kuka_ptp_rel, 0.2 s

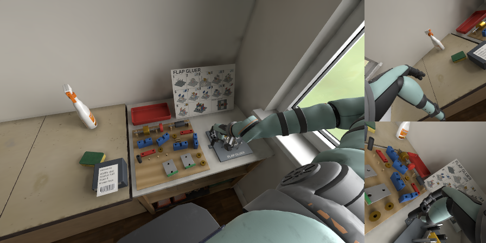R joints 16 99 -49 135 32 -44 91, 347 -354 862, 1 0 -100, 100 8 1, 10, tips 12 29 104, 18 54 105, 3 49 105. L joints 37 136 -52 140 82 -25 59, 338 395 1030, -1 0 -100, -100 0 1, 81, tips 13 10 103, 18 -89 104, 3 -90 105. Torso joints 261. Base. Head -27 44. Camera 118 -38 1385, 56 -33 -76, -46 -89 5

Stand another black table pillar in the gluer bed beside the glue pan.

R: PTP_REL {A1 -7.90, A2 9.09, A3 0.39, A4 -4.31, A5 -15.95, A6 15.66, A7 8.41}
R: GRIP(0.0)
R: SET_thumb({thumb_x 1.3, thumb_y -0.1, thumb_z 0.0})
R: SET_index({index_x -0.5, index_y -0.9, index_z -0.7})
L: PTP_REL {A1 -0.02, A2 -0.08, A3 0.05, A4 -0.01, A5 -0.05, A6 -0.09, A7 0.11}
